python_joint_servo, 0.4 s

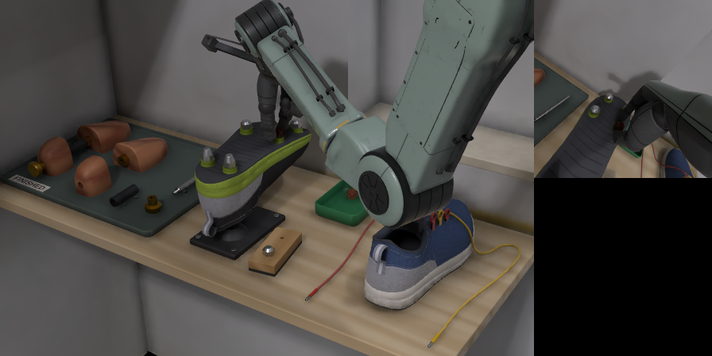R joints 25 16 100 -28 -90 58, 564 -318 977, 14 1 -99, 5 -100 -1, 13, tips 20 33 149, 21 79 150, 8 52 90, -14 49 80. Torso joints 754. Camera -183 850 1647, 48 -73 -49, -85 -53 -4
arm.servo_j([0.438, 0.273, 1.749, -0.493, -1.573, 1.016])
arm.gripper.move(0.013)
arm.move_thumb(0.020, 0.033, 0.149)
arm.move_index(0.021, 0.079, 0.150)
arm.move_middle(0.008, 0.052, 0.090)
arm.move_ring(-0.014, 0.049, 0.080)
torso.move(0.754)

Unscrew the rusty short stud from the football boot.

arm.servo_j([0.351, 0.420, 1.513, -0.693, -1.848, 1.612])
arm.move_thumb(0.020, 0.034, 0.149)
arm.move_index(0.021, 0.078, 0.150)
arm.move_middle(0.008, 0.053, 0.089)
